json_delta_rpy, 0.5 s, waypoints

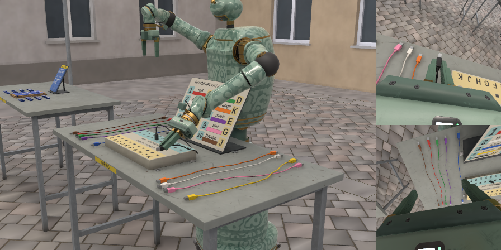R 417 -187 1234, 0 0 -100, -35 94 0, 110. L 523 549 959, 76 26 -59, 37 -93 6, 12. Base. Camera 851 1951 1395, -28 -93 -24, -96 29 -1

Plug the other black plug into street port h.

{"right": {"position": {"x": 0.6, "y": 0.3, "z": -0.2}}, "left": {"position": {"x": 7.6, "y": -45.3, "z": 29.4}, "rotation": {"roll": -31.9, "pitch": 12.5, "yaw": 11.6}, "grip": 0.00}, "base": {"forward": 0.1, "left": -0.1, "turn_left": 0.0}}
